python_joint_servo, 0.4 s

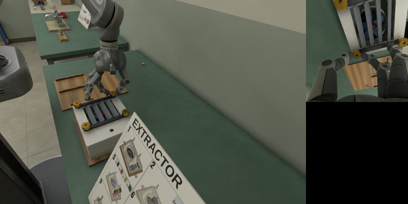R joints -41 50 -77 131 42 68 107, 409 -152 116, -4 2 -100, -92 39 4, 21, tips 0 -23 176, 30 94 176, 0 21 178, -30 100 174. Torso joints 823. Base. Camera 195 -686 511, 49 61 -63, 80 -59 5
arm.servo_j([-0.708, 0.867, -1.352, 2.291, 0.738, 1.188, 1.875])
arm.gripper.move(0.021)
arm.move_thumb(0.000, -0.023, 0.176)
arm.move_index(0.030, 0.094, 0.176)
arm.move_middle(0.000, 0.021, 0.178)
arm.move_ring(-0.030, 0.100, 0.174)
torso.move(0.823)
base.move(0.000, 0.000, 0.000)

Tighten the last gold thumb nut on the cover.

arm.servo_j([-0.683, 0.759, -1.278, 2.290, 0.669, 1.060, 1.540])
arm.gripper.move(0.024)
arm.move_thumb(0.000, -0.025, 0.176)
arm.move_middle(0.000, 0.024, 0.178)
arm.move_ring(-0.030, 0.101, 0.175)
